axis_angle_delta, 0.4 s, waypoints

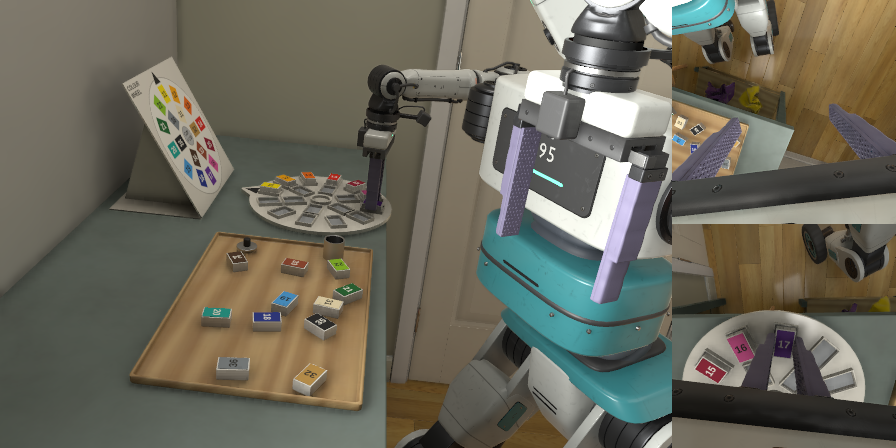R 131 -482 33, 0 0 -100, 60 80 0, 26. L 319 222 285, 0 0 -100, 0 100 0, 128. Base. Camera 760 633 551, -40 -82 -41, -91 40 8

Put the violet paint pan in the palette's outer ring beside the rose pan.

right position: 0.0 0.0 0.0; gripper: 3.7
left position: 0.0 0.0 0.0; rotation: 0.75 -0.67 -0.03 0.2
base: 0.0 0.0 0.0
